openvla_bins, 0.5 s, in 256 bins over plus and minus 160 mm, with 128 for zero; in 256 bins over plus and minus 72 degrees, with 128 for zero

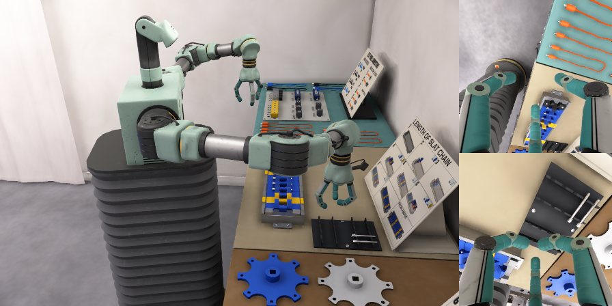R 334 157 1244, 3 89 46, -19 46 -87, 31, tips 0 -19 132, 11 6 132, -33 19 142. L 91 -240 1766, 4 89 45, 77 -31 55, 72, tips 0 44 146, 38 -22 147, -38 -22 146. Base. Camera 807, -4 -89 -45

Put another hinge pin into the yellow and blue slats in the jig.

167 181 107 128 125 126 27 128 132 128 128 128 128 143 119 123 128 128 128 128 128 128 130 128 128 128 128 128 128 128 128 128 128 128 128
